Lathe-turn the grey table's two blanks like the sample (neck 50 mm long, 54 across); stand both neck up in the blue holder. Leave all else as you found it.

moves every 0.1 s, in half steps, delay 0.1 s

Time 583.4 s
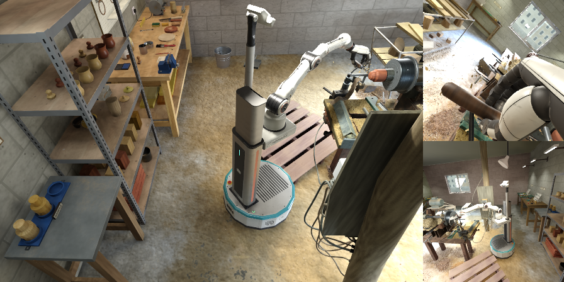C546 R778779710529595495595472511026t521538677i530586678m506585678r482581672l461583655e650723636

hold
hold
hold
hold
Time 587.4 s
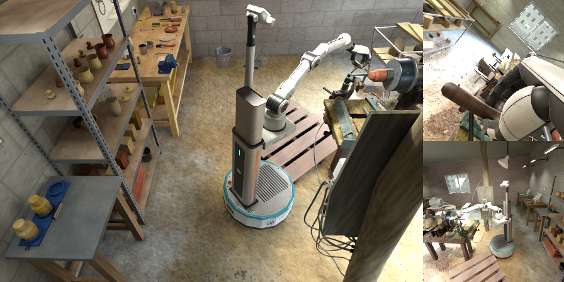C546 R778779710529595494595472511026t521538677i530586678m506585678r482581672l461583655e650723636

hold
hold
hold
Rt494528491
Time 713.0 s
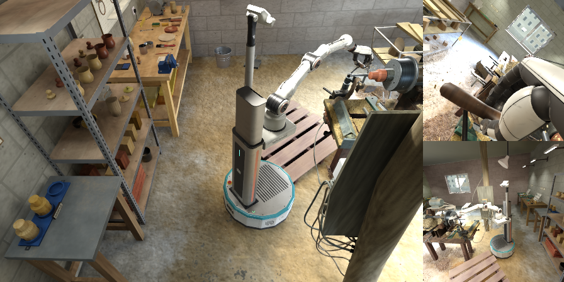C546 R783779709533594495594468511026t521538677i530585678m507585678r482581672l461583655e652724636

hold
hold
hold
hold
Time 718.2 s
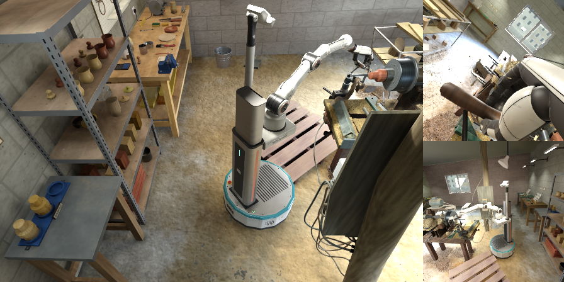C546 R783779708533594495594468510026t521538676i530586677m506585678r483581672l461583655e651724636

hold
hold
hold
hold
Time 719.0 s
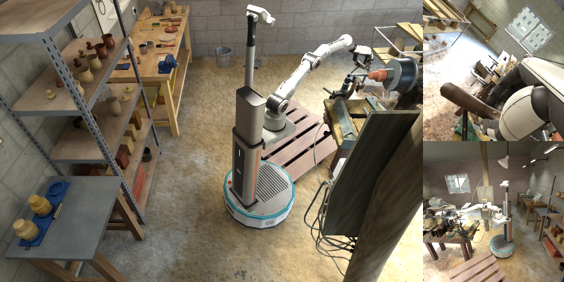C546 R783779708533594495594468510026t521538676i530586677m506585678r483581672l461583655e651724636

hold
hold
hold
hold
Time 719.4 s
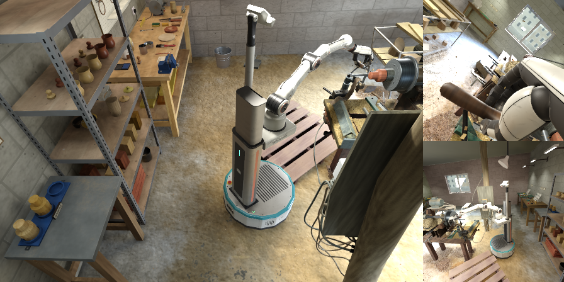C546 R783779708533594495594468510026t521538676i530586677m506585678r483581672l461583655e651724636

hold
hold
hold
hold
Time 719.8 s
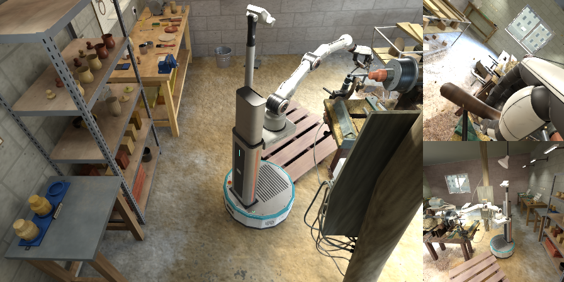C546 R783779708533594495594468510026t521538676i530586677m506585678r483581672l461583655e651724636

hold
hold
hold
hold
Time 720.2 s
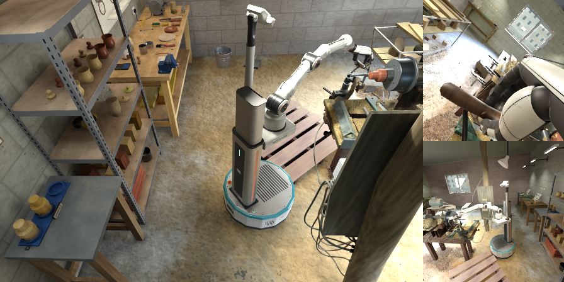C546 R783779708533594495594468510026t521538676i530586677m506585678r483581672l461583655e651724636

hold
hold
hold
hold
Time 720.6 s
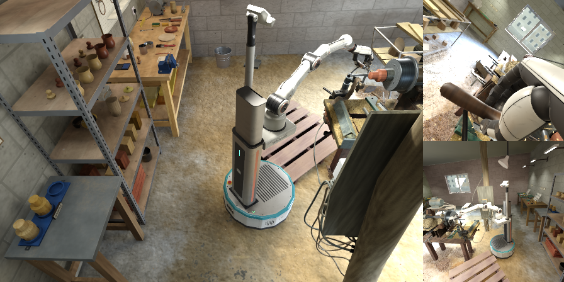C546 R783779708533594495594468510026t521538676i530586677m506585678r483581672l461583655e651724636

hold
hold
R500494487500498500500
hold
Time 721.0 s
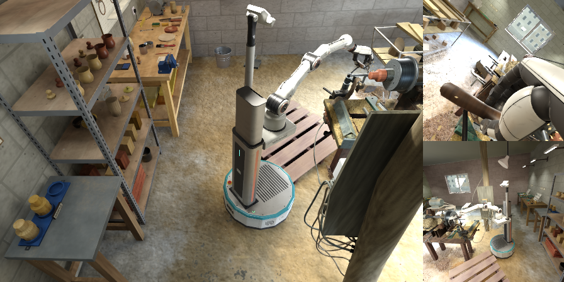C546 R783779708533594495594468511026t521538676i530586677m506585678r483581672l461583655e651724635

hold
R503496487
hold
hold
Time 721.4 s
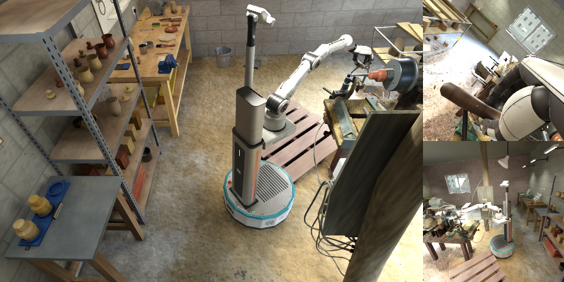C546 R783779708533594495594468511026t521538676i530586677m506585678r483581672l461583655e651723635

hold
hold
hold
hold
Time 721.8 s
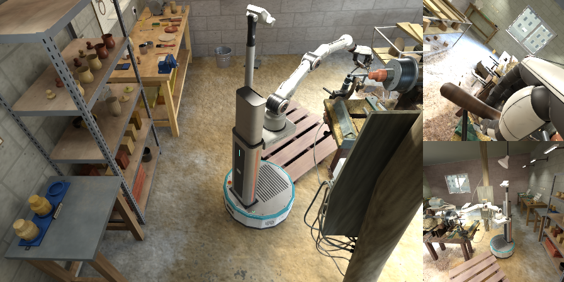C546 R783779708533594495594468511026t521538676i530586677m506585678r483581672l461583655e651724635

hold
hold
R501496488497502499500
hold
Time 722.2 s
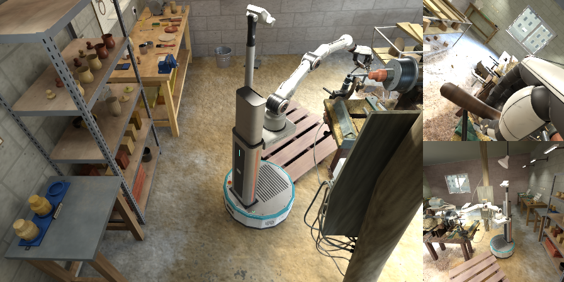C546 R783778708533594495594468511026t521538676i530586677m506585678r483581672l461583655e651724635

hold
R502496486500500500500
hold
hold
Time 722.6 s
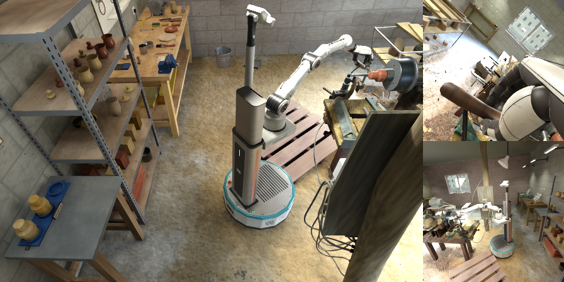C546 R783779708533594495594468511026t521538676i530586677m506585678r483581672l461583655e651724636

hold
hold
hold
hold
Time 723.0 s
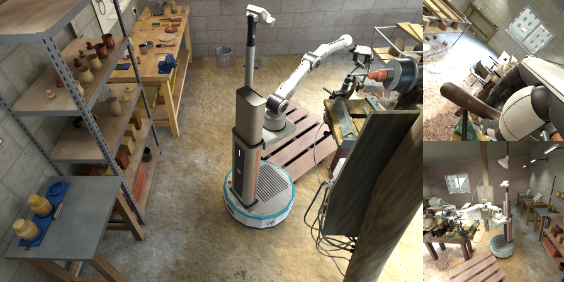C546 R783779708533594495594468511026t521538676i530586677m506585678r483581672l461583655e651724635

hold
hold
hold
R501496488
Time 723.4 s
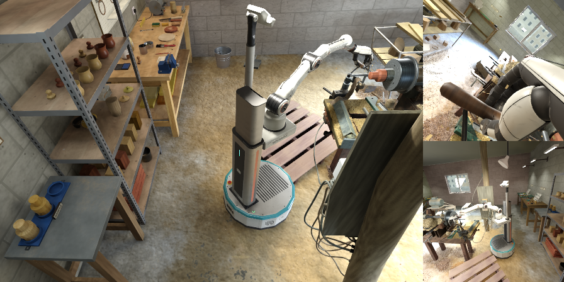C546 R783779708533594495594468511026t521538676i530586677m506585678r483581672l461583655e651724635

hold
hold
hold
hold
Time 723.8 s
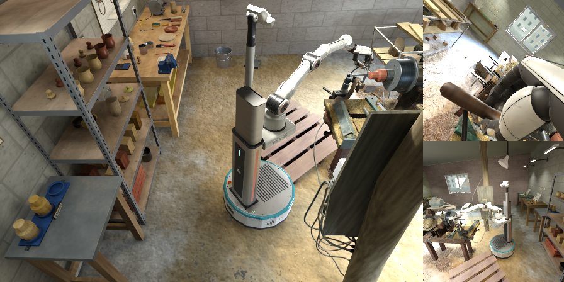C546 R783779708533594494594468511026t521538676i530586677m506585678r483581672l461583655e651724635

hold
R501498488
hold
hold
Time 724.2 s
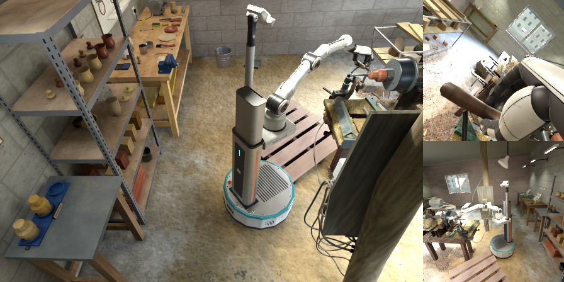C546 R783779708533594495594468511026t521538676i530586677m506585678r483581672l461583655e651724636

R500496487498500501500
hold
hold
hold
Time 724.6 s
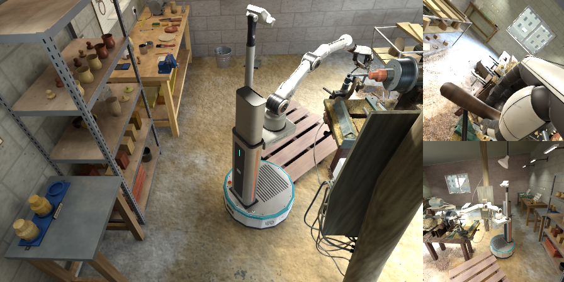C546 R782779708533594494594468511026t521538676i530586677m506585678r483581672l461583655e651724636

hold
hold
R503498487
hold
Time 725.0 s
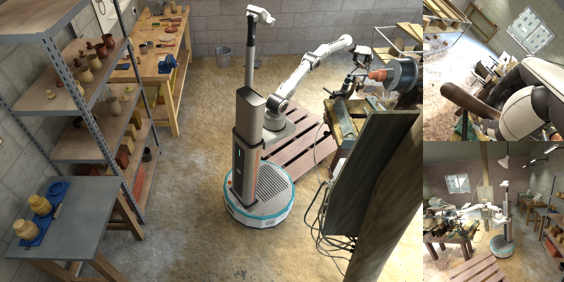C546 R783779708533594494594468511026t521538676i530586677m506585678r483581672l461583655e652724636

hold
hold
hold
hold
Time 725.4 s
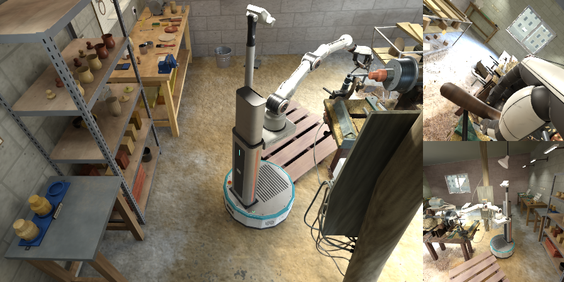C546 R783779708532594494594468511026t521538676i530586677m506585678r483581672l461583655e652724636

hold
hold
hold
hold
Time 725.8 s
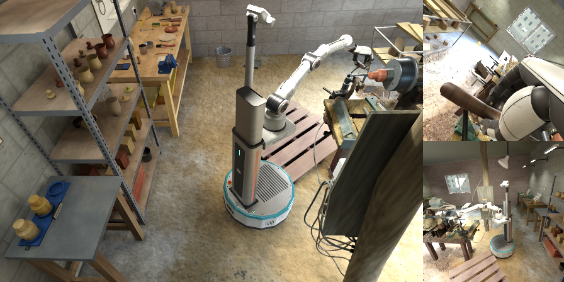C546 R783779708532594494594468511026t521538676i530586677m506585678r483581672l461583655e652724636

R501498488
R502498490
hold
Ri499488496r500497499
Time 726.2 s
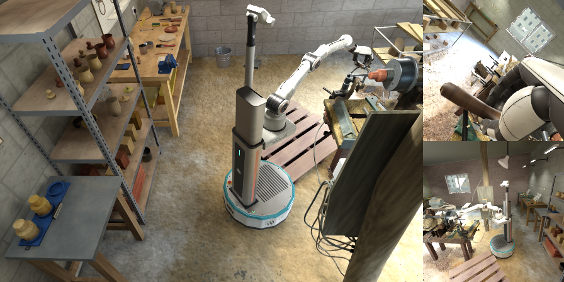C546 R783779708532594494594468511026t521538676i530586677m506585678r483581672l461583655e652725636

hold
hold
hold
hold
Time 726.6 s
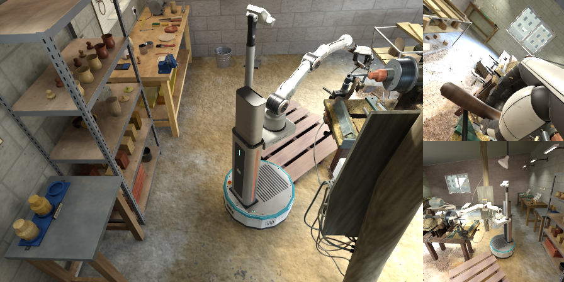C546 R783779708532594494594468511026t521538676i529586677m506585678r483581672l461583655e652725636

hold
hold
hold
hold
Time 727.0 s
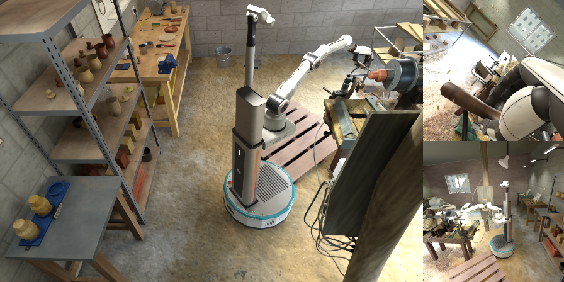C546 R783779708532594494594468511026t521538676i529586677m506585678r483581672l461583655e652725636

R500496491
hold
hold
hold
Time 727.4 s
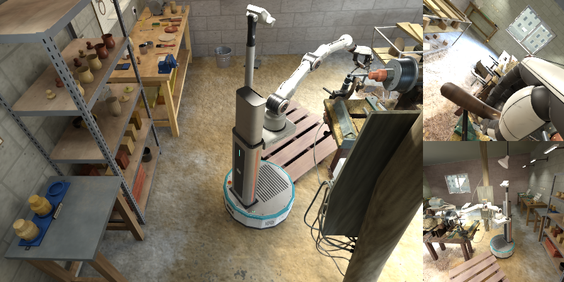C546 R783779708532594494594468511026t521538676i529586677m506585678r483581672l461583655e652725636

hold
hold
hold
hold
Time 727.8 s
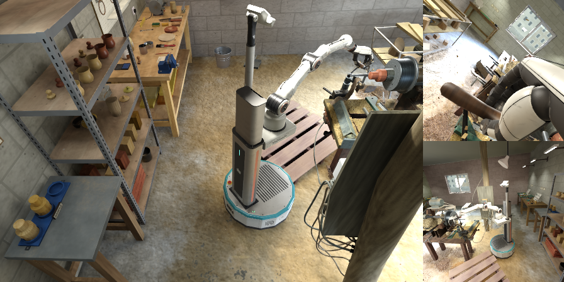C546 R783779708532594494594468511026t521538676i529586677m506585678r483581672l461583655e652725636

hold
hold
hold
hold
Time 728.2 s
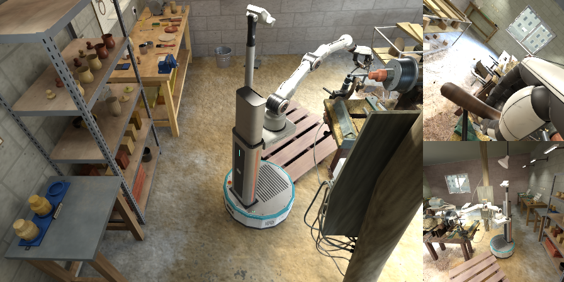C546 R783779708532594494594468511026t521538676i529586677m506585678r483581672l461583655e652725636

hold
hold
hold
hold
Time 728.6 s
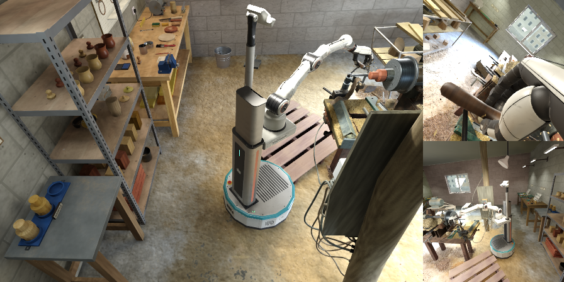C546 R783779708532594494594468511026t521538676i529586677m506585678r483581672l461583655e652725636

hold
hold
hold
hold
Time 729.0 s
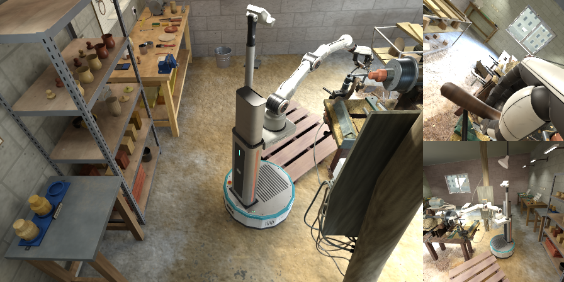C546 R783779708532594494594468511026t521538676i529586677m506585678r483581672l461583655e652725636

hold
R497496490
hold
R500496491
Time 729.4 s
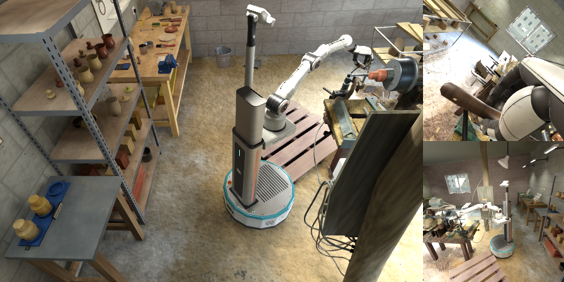C546 R783779708533594494594468511026t521538676i529586677m506585678r483581672l461583655e652725636

hold
hold
hold
hold
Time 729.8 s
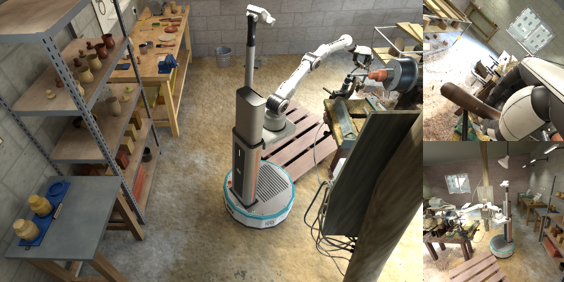C546 R783779708532594494594468511026t521538676i529586677m506585678r483581672l461583655e652725636

hold
hold
hold
hold
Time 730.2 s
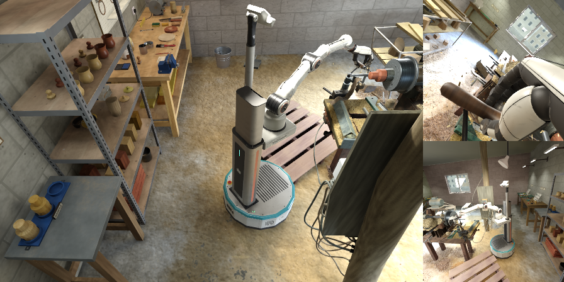C546 R783779708532594494594468511026t521538676i529586677m506585678r483581672l461583655e652725636

hold
hold
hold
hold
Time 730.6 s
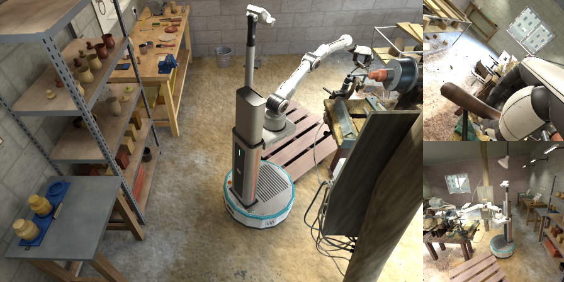C546 R783779708532594494594468511026t521538676i529586677m506585678r483581672l461583655e652725636

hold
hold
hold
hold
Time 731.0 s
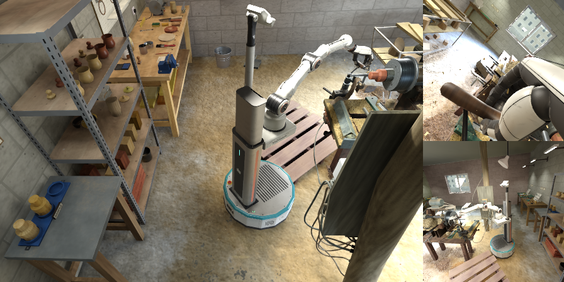C546 R783779708532594494594468511026t521538676i529586677m506585678r483581672l461583655e652725636

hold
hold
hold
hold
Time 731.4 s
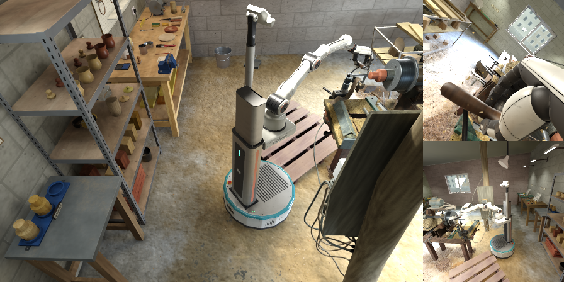C546 R783779708532594494594468511026t521538676i529586677m506585678r483581672l461583655e652725636

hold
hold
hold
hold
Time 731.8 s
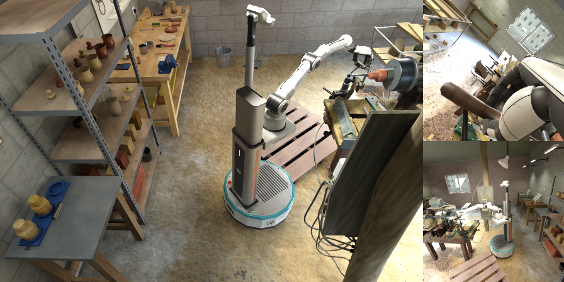C546 R783779708532594494594468511026t521538676i529586677m506585678r483581672l461583655e652725636

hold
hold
R500496491
hold
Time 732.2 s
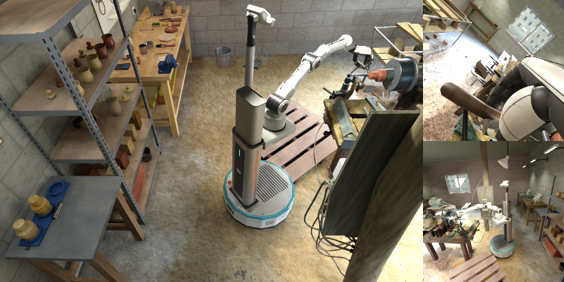C546 R783779708532594494594468511026t521538676i529586677m506585678r483581672l461583655e652725636

hold
hold
hold
hold
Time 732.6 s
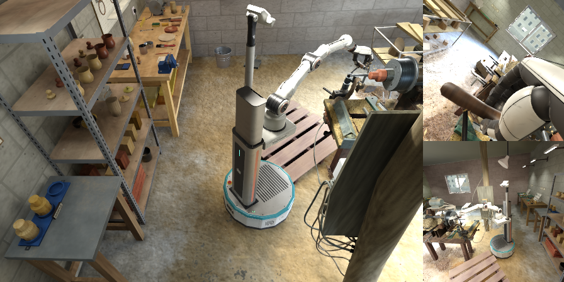C546 R783779708532594494594468511026t521538676i529586677m506585678r483581672l461583655e652725636

hold
hold
hold
hold
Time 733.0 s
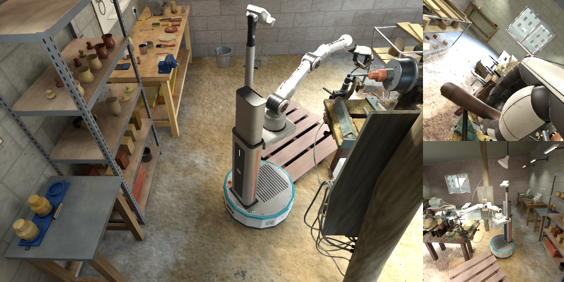C546 R783779708532594494594468511026t521538676i529586677m506585678r483581672l461583655e652725636

hold
hold
R498498496
R498498505
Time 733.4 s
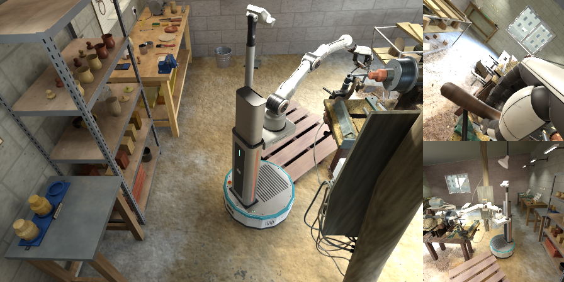C546 R783779708532594494594468511026t521538676i529586677m506585678r483581672l461583655e652725636

R496494513
R490490521
R479476524497500499500
R467456523
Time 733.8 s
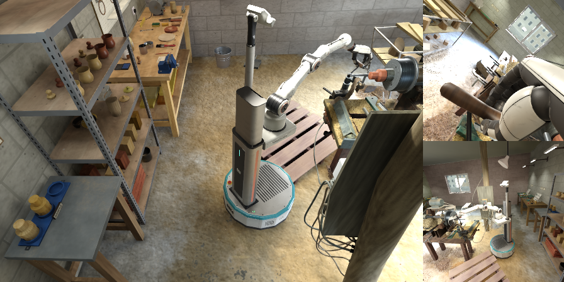C546 R781777713532594493594468511026t520538676i529585677m506585678r483581673l461583655e652728639

R453436517i501489497r500495498
R442426509499500503500
R435430491498500505500
R435444473497502508500
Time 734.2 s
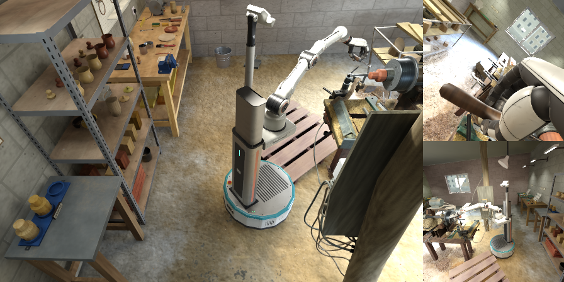C546 R769764715532595492595469511026t520538676i531585678m506585678r482581673l461583655e644718638

R436460449497502513500
R437474433497504515500
R437480424497504515500
R435482421497504515500
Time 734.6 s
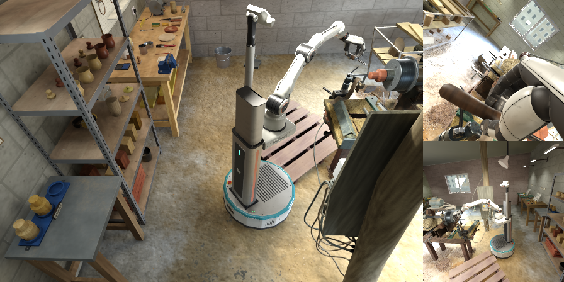C546 R755757703523597491597477510026t520538676i531585678m506585678r482581673l461583655e634702627

R434482415497506517500
R433482413497508517500t498528492m500489496
R432482415498508514500
R430484415500508513500
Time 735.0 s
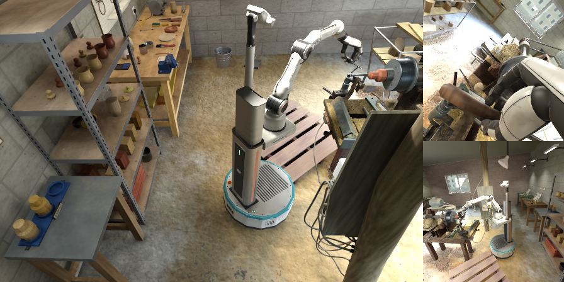C546 R740754686514599490599487505026t520538676i531585678m506585678r482581673l461583655e623690614

R431482412502506513500
R431482414501508511500
R431482412501508511500
R429484413503508510500
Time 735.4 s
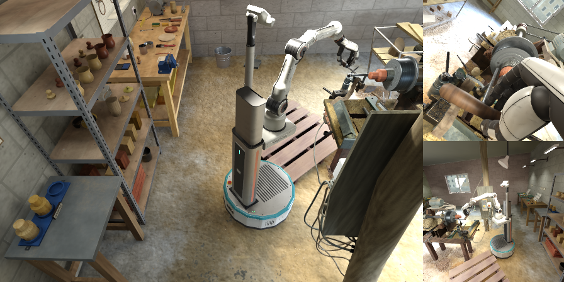C546 R726751670507599492600493500026t520538676i531585678m506585678r482581673l461583655e612684603

R431482412505510509500
R430482415505510509500
R429482413505510506500
R431484416507510505500
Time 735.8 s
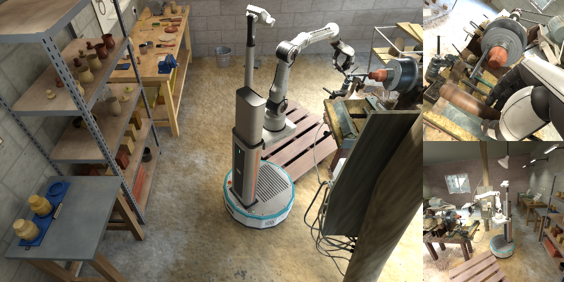C546 R709747650502600498600498492026t520538676i531585678m506585678r482581673l461583655e592680585

R441486427506510504500
R456490444504508503500
R477494467
R495496489497502504500
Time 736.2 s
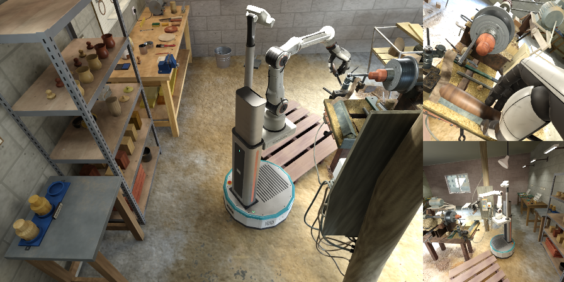C546 R699744638502600502599498487026t520538676i531585678m506585678r482581673l461583655e579681576

Rt499528492m501489495
hold
hold
R499498498
